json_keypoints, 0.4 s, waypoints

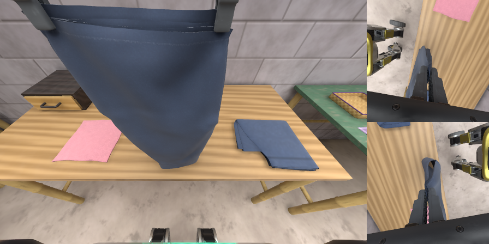R 330 -52 1305, 5 0 -100, -100 -1 -5, 5. L 330 184 1308, 5 0 -100, 100 1 5, 5. Base. Head 0 48. Camera 119 0 1335, 67 0 -74, 0 -100 0
{"right": {"points": [324.9, -52.1, 1425.1, 342.8, -51.6, 1305.8, 318.2, -51.8, 1304.6]}, "left": {"points": [322.9, 184.2, 1427.5, 342.1, 184.5, 1308.4, 317.0, 184.3, 1307.0]}, "base": [0.0, 0.0, 0.000], "head": [0.001, 0.839]}

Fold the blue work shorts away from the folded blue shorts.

{"right": {"points": [325.4, -50.7, 1426.0, 344.7, -50.3, 1306.8, 317.6, -50.7, 1305.5]}, "left": {"points": [323.4, 184.1, 1427.5, 343.2, 184.9, 1308.4, 316.3, 184.5, 1306.9]}, "base": [0.2, -0.1, 0.000]}
